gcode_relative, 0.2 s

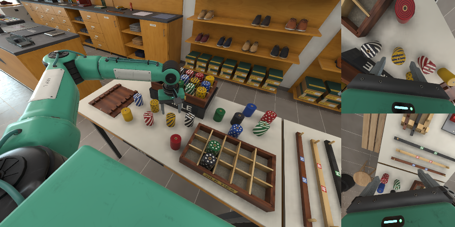R 704 -421 264, 0 1 -100, -92 -40 0, 110. L 515 219 112, 0 -1 -100, -52 85 -1, 70. Base. Camera 127 35 565, 61 29 -74, 43 -90 0

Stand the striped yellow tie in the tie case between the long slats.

T2 G91 G1 X1.2 Y2.9 Z-10.5
